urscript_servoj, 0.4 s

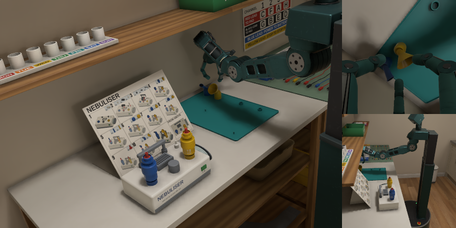R joints 0 63 50 -43 -89 -119, 704 -97 132, 11 -12 -99, -35 92 -15, 55, tips 0 -36 152, 31 18 152, -31 18 152. Torso joints 586. Base. Camera -642 886 827, 78 -41 -47, -52 -84 -13
servoj([0.0054, 1.1031, 0.8731, -0.7570, -1.5451, -2.0726])
rq_move(160)
set_thumb([0.000, -0.036, 0.152])
set_index([0.031, 0.018, 0.152])
set_middle([-0.031, 0.018, 0.152])
set_torso([0.586])
set_base([0.000, 0.000, 0.0000])

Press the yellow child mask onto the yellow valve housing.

servoj([0.0192, 1.1040, 0.7831, -0.8348, -1.4584, -1.9414])
rq_move(159)
set_middle([-0.032, 0.018, 0.152])
set_base([0.000, 0.000, 0.0001])
